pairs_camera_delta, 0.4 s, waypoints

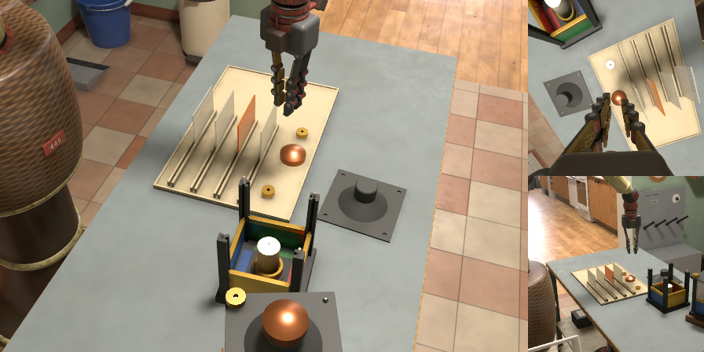R 41 -144 1077, -1 70 72, -79 -45 42, 19. Base. Camera 881, 2 -69 -72

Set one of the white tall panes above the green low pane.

position x=-27 y=-30 z=+79 rotation rx=+0.6 ry=-10.1 rz=-10.3 | base forward=+1 left=+0 turn_left=+0.0
